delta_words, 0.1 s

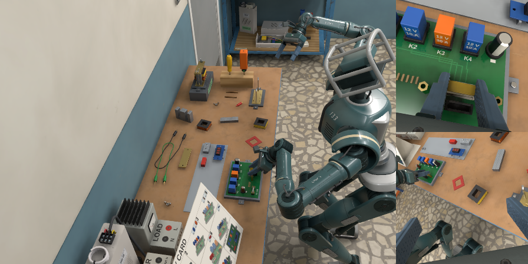R 320 1056 1663, -55 61 -57, -47 34 82, 110. L 100 1321 1174, -64 76 14, 21 0 98, 33. Base. Camera 1357, -7 67 74, 99 11 0

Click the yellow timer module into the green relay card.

R left 2 tipaway 0 L up 1 tipaway 0 close 33 B500500500
